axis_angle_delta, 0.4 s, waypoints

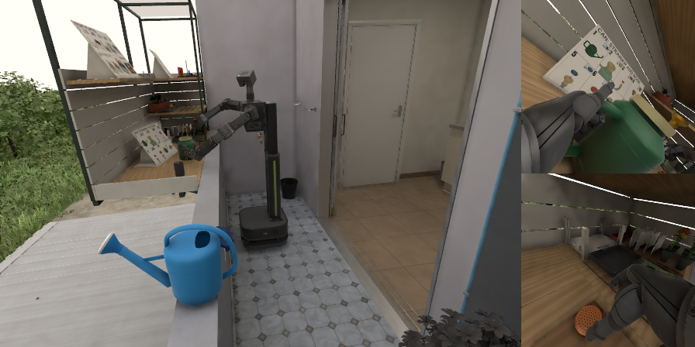R 605 -381 100, 44 22 -87, 45 -89 0, 51, tips 12 -4 105, 12 82 106, 6 37 62, -8 34 55, -18 33 50. L 584 181 99, -4 -100 1, -100 4 -1, 0, tips 57 -79 67, 19 -36 49, 4 -35 44, -10 -35 44, -24 -39 53. Base. Camera 263 2242 594, -11 -93 -34, -99 13 -5

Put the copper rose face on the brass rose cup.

right position: 1.9 1.0 -7.9; gripper: 5.0; thumb: 0.0 0.1 0.0; middle: 0.0 0.0 0.0; ring: 0.0 0.0 -0.1; little: 0.0 0.0 0.0
left position: 0.0 0.0 -0.1; rotation: 0.45 0.87 -0.18 1.0; thumb: -0.3 -0.2 0.0; index: 0.0 -0.2 -0.2; middle: 0.0 -0.3 -0.1; ring: 0.0 -0.1 -0.2; little: 0.0 0.0 -0.2
